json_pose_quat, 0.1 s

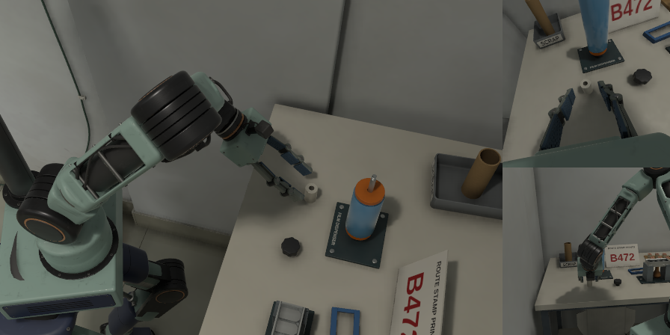R 471 102 55, 66 -30 -68, -41 -91 1, 56. Base. Camera 294 -575 1116, 7 56 -83, 99 -12 -1
{"arm": {"position": [0.471, 0.102, 0.055], "rotation": [0.087, 0.897, -0.191, 0.389], "gripper": 0.056}, "base": [0.000, 0.000, 0.000]}

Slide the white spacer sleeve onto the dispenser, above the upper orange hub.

{"arm": {"position": [0.487, 0.093, 0.037], "rotation": [0.086, 0.897, -0.191, 0.389]}}
